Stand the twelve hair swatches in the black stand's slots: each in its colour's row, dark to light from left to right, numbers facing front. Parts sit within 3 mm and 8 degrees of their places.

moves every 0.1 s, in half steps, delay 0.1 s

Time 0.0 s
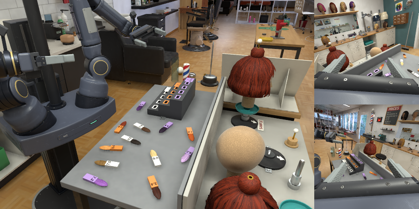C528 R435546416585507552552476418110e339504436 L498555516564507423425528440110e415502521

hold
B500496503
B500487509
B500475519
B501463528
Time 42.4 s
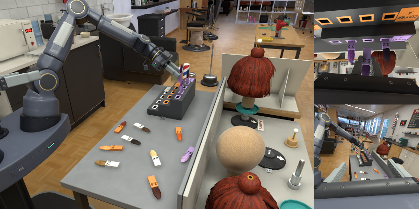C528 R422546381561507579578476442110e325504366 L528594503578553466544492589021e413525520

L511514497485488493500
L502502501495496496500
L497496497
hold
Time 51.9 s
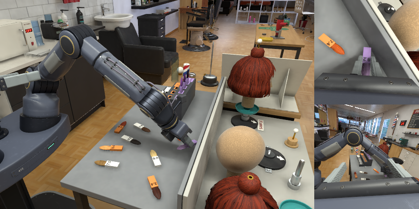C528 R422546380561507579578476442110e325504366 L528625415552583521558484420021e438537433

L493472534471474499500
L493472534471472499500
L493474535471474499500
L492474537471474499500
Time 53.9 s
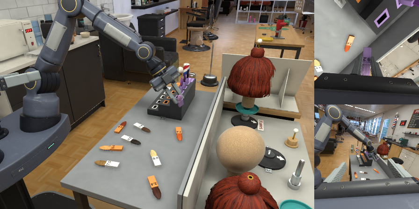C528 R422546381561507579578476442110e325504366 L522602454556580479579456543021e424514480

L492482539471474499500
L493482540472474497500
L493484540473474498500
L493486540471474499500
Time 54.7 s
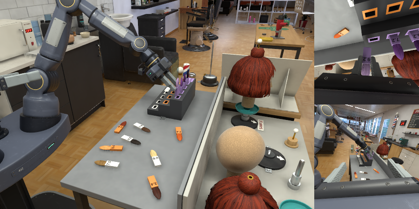C528 R422546381561507579578476442110e325504366 L520596471568568472552483584021e416513496

L502510532472474497500
L507522519475476498500
L505518510485486500500
hold
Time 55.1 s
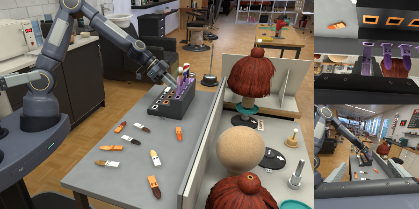C528 R422546381561507579578476442110e325504366 L521599477573562472536499593021e415516504

L498496499498500499500
hold
hold
L496502499
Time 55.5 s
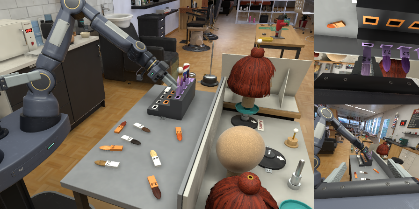C528 R422546381561507579578476442110e325504366 L521599477574561472535501594021e415517506

L496506501
L496514501
L497522501
L498524499
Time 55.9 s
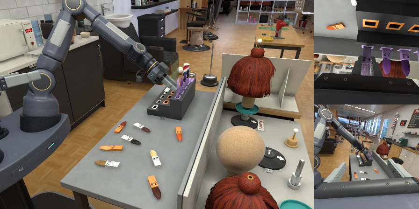C528 R422546381561507579578476442110e325504366 L521601477574562472536500593021e416518507

L498522499499500502500
L498510499
hold
hold
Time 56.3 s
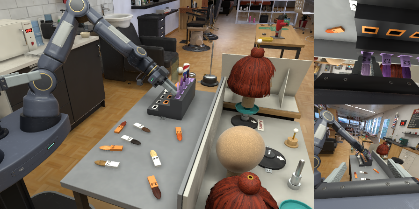C528 R422546381561507579578476442110e325504366 L521605477573562472535501594021e418521510

L496498499500500500521
hold
hold
hold
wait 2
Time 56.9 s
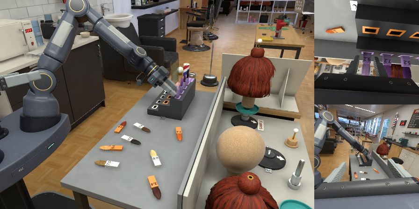C528 R422546381561507579578476442110e325504366 L521605477573562472535501594042e418521510

L491490501502498501500
L477478505501496503500
L457472497500494506500
L440476485502494507500
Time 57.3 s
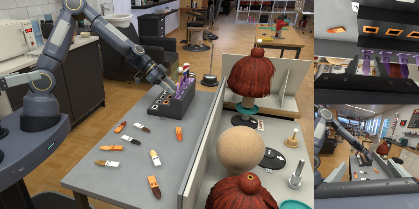C528 R422546381561507579578476442110e325504366 L518603478573563474533501594042e416518508

L433484468502494507500
L435496460502494507500
L437504454502494507500
L446508458501494504500
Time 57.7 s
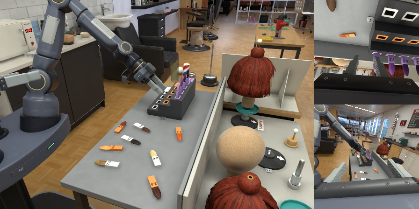C528 R422546381561507579578476442110e325504366 L505600471571567478529501596042e406510499

L453508457501496504500
L456510461501496504500
L452510453503496505500
L447516449503494505500
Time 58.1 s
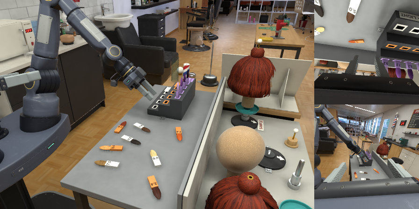C528 R422546381561507579578476442110e325504366 L495602462569570481525502597042e402507491

L442518439502494507500e489490463
L439522436502494507500e494492467
L439526434502494507500
L436528431502494507500
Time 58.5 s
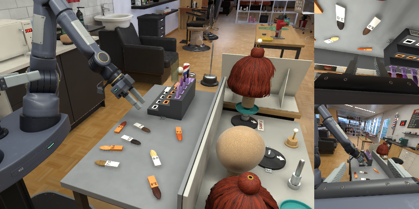C528 R422546381561507579578476442110e325504366 L483607449567573485521501598042e399504484

L438528432502494507500
L440530432501494509500
L440534432501494509500
L442536433500494506500
